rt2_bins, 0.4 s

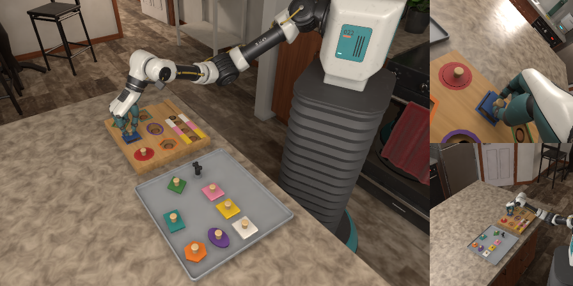R 556 -545 61, 1 -1 -100, 97 -24 1, 2, tips 15 34 124, 16 58 126, 7 45 62, -10 42 56, -22 42 51. Base. Camera 1086 105 662, -66 -40 -64, -51 86 -1

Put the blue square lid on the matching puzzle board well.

0 127 127 120 129 127 130 254 128 128 128 128 128 128 128 128 128 128 128 128 128 128 128 128 128 128
